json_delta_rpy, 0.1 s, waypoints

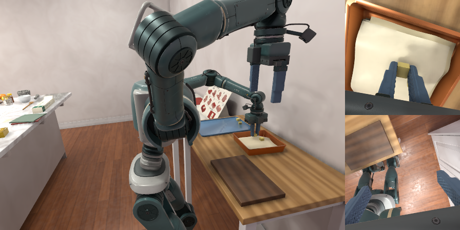R 294 -295 432, 0 0 -100, 0 -100 0, 110. L 526 211 63, 0 1 -100, 99 14 0, 19. Base. Camera 36 -797 563, 3 94 -33, 100 -5 -5

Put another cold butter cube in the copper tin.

{"right": {"position": {"x": -0.1, "y": -0.3, "z": -0.5}}, "left": {"position": {"x": 0.0, "y": 0.0, "z": -18.0}, "rotation": {"roll": 0.0, "pitch": -0.1, "yaw": 0.0}, "grip": 0.16}, "base": {"forward": 0.1, "left": 0.2, "turn_left": 0.0}}
